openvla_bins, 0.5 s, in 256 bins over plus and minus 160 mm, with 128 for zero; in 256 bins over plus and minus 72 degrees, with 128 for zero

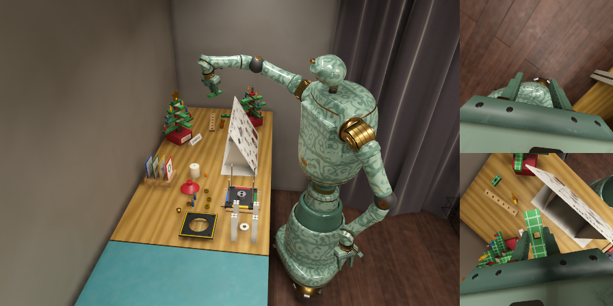R -88 -358 1955, 22 64 74, 75 37 -55, 28. L 599 588 1729, 10 91 41, -95 20 -22, 54. Base. Camera 1954, 0 -83 -56

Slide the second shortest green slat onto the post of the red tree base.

128 128 128 128 128 128 42 128 128 128 128 128 128 125 89 70 107
